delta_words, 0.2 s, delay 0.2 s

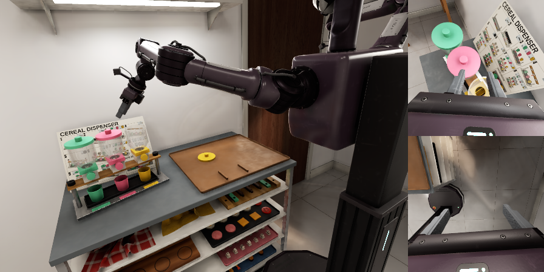R 693 144 1159, 0 100 0, 86 0 52, 110. L -360 194 831, -62 78 0, 0 0 100, 44. Base. Camera 1355, -3 36 93, 100 8 0

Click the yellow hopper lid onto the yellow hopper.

R right 1 away 1 L right 82 down 18 away 57 cw 11 tipright 3 B500500500
